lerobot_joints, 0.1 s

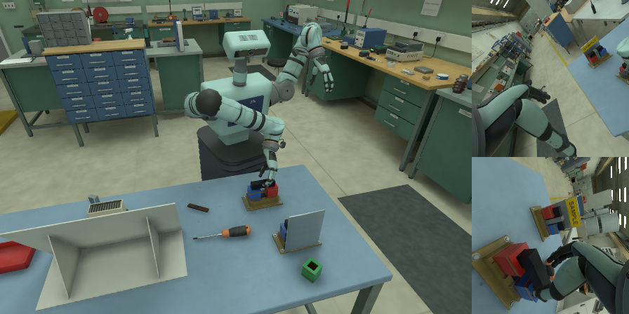R joints 121 42 -107 116 -142 113 -115, 465 -131 111, -11 -44 -89, 97 -26 1, 49, tips 12 8 105, 17 70 105, 3 70 105. L joints 30 144 22 121 153 -78 71, 348 211 381, 0 0 -100, -100 0 0, 81, tips 13 10 103, 18 -89 104, 3 -90 105. Torso joints 219. Base. Camera 1166 -634 778, -73 40 -55, 49 87 -1
{"right_j1.pos": 120.6, "right_j2.pos": 42.1, "right_j3.pos": -106.9, "right_j4.pos": 115.6, "right_j5.pos": -141.7, "right_j6.pos": 112.8, "right_j7.pos": -114.7, "right_grip.pos": 61, "right_thumb_x.pos": 12.4, "right_thumb_y.pos": 8.3, "right_thumb_z.pos": 104.7, "right_index_x.pos": 17.3, "right_index_y.pos": 70.0, "right_index_z.pos": 105.2, "right_middle_x.pos": 3.1, "right_middle_y.pos": 69.9, "right_middle_z.pos": 105.0, "left_j1.pos": 29.7, "left_j2.pos": 144.4, "left_j3.pos": 22.5, "left_j4.pos": 121.2, "left_j5.pos": 153.3, "left_j6.pos": -77.9, "left_j7.pos": 70.6, "left_grip.pos": 100, "left_thumb_x.pos": 12.7, "left_thumb_y.pos": 10.3, "left_thumb_z.pos": 103.3, "left_index_x.pos": 17.8, "left_index_y.pos": -89.1, "left_index_z.pos": 104.3, "left_middle_x.pos": 3.4, "left_middle_y.pos": -89.5, "left_middle_z.pos": 105.2, "t1.pos": 218.8, "forward.pos": 0.0, "left.pos": 0.0, "turn_left.pos": 0.0}

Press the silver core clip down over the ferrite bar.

{"right_j1.pos": 123.9, "right_j2.pos": 46.6, "right_j3.pos": -106.9, "right_j4.pos": 117.1, "right_j5.pos": -139.2, "right_j6.pos": 114.6, "right_j7.pos": -115.7, "right_grip.pos": 62, "right_thumb_x.pos": 12.6, "right_thumb_y.pos": 8.3, "right_thumb_z.pos": 104.3, "right_index_x.pos": 17.2, "right_index_y.pos": 70.2, "right_index_z.pos": 105.2, "right_middle_x.pos": 3.2, "right_middle_y.pos": 70.5, "right_middle_z.pos": 105.1, "left_j1.pos": 29.7, "left_j2.pos": 144.5, "left_j3.pos": 22.5, "left_j4.pos": 121.2, "left_j5.pos": 153.4, "left_j6.pos": -77.8, "left_j7.pos": 70.7, "left_grip.pos": 100, "left_thumb_x.pos": 12.7, "left_thumb_y.pos": 10.3, "left_thumb_z.pos": 103.3, "left_index_x.pos": 17.8, "left_index_y.pos": -89.1, "left_index_z.pos": 104.3, "left_middle_x.pos": 3.4, "left_middle_y.pos": -89.5, "left_middle_z.pos": 105.2, "t1.pos": 218.8, "forward.pos": 0.0, "left.pos": -0.1, "turn_left.pos": 0.0}
